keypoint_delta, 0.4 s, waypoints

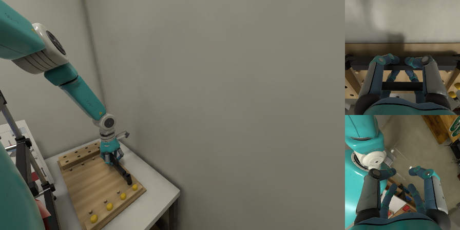R 117 -274 -416, 13 98 -14, -68 -1 -73, 40, tips 0 -27 123, 27 0 123, 0 27 123, -27 0 123. L -285 445 485, -1 100 0, 100 1 4, 20, tips 0 16 120, 18 0 121, 0 -17 121, -17 0 120. Base. Head 43 23. Camera 497, 0 39 92, 100 0 0

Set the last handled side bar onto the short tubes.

R500500500504500503498500496i500500500m500500500r500500500 L499428500487499500517500501t500469473i457500454m500543452r542500454 B500500500 E499500
